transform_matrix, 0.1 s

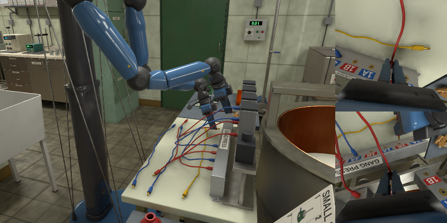R 578 117 184, 37 17 -91, -2 98 17, 11. L 506 191 55, 38 -16 -91, -2 98 -18, 11. Base. Camera 645 -945 584, -30 88 -37, 95 32 0
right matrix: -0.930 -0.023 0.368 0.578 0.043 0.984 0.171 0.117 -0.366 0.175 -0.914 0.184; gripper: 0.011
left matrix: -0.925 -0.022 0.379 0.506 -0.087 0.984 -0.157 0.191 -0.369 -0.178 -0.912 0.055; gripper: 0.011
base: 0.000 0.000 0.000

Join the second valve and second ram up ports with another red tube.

right matrix: -0.930 -0.023 0.368 0.584 0.044 0.984 0.171 0.117 -0.366 0.175 -0.914 0.185; gripper: 0.000
left matrix: -0.925 -0.022 0.378 0.512 -0.088 0.984 -0.157 0.191 -0.369 -0.179 -0.912 0.055; gripper: 0.000
